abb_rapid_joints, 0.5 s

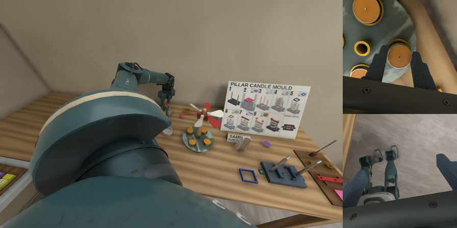R joints -18 141 39 84 -43 102 -154, 411 -301 1296, 0 0 -100, 0 -100 0, 110. L joints 83 77 -112 55 -86 63 -104, 375 706 858, -2 20 -98, 99 10 0, 36. Torso joints 420. Base. Head 61 41. Camera 71 74 1357, 37 66 -65, 87 -49 0
T_ROB_R: MoveAbsJ [-18.4,140.9,39.4,83.9,-42.7,102.2,-154.3], vmax, fine, tool0;
T_ROB_R: g_MoveTo 110.0;
T_ROB_L: MoveAbsJ [83.4,76.9,-112.0,54.5,-86.3,62.6,-104.2], vmax, fine, tool0;
T_ROB_L: g_MoveTo 36.4;
Set_torso [420.1];
Set_base [0.0,0.0,0.0];
Set_head [60.8,40.7];

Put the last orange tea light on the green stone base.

T_ROB_R: MoveAbsJ [-18.4,140.9,39.4,83.9,-42.7,102.3,-154.4], vmax, fine, tool0;
T_ROB_L: MoveAbsJ [84.3,74.8,-117.8,52.0,-81.6,59.8,-105.6], vmax, fine, tool0;
T_ROB_L: g_MoveTo 32.6;
